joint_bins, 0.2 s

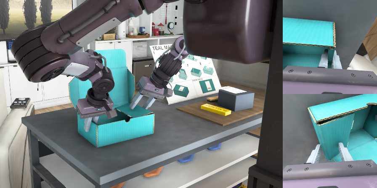R joints 64 42 -100 104 -30 -36 139, 502 -68 85, 48 27 -83, 9 93 36, 48. L joints 41 44 -72 98 -43 -49 106, 508 145 52, 46 -4 -89, 10 99 1, 9. Torso joints 828. Base. Camera -388 679 462, 73 -62 -27, -64 -77 2

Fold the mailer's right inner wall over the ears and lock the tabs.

129 104 128 113 97 109 142 111 128 128 128 128 128 128 128 15 128 128 128 128
